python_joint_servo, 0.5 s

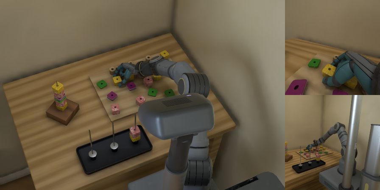R joints 26 46 20 87 61 32 -51, 619 38 30, 0 64 -77, 100 1 0, 27, tips 12 12 105, 12 66 106, 6 37 62. Torso joints 456. Base. Camera -440 434 1368, 56 -27 -79, -41 -91 2
arm.servo_j([0.461, 0.800, 0.353, 1.510, 1.063, 0.559, -0.899])
arm.gripper.move(0.027)
arm.move_thumb(0.012, 0.012, 0.105)
arm.move_index(0.012, 0.066, 0.106)
arm.move_middle(0.006, 0.037, 0.062)
torso.move(0.456)
base.move(0.000, 0.000, 0.000)

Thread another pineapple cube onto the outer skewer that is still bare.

arm.gripper.move(0.004)
arm.move_thumb(0.012, 0.021, 0.105)
arm.move_index(0.012, 0.055, 0.106)
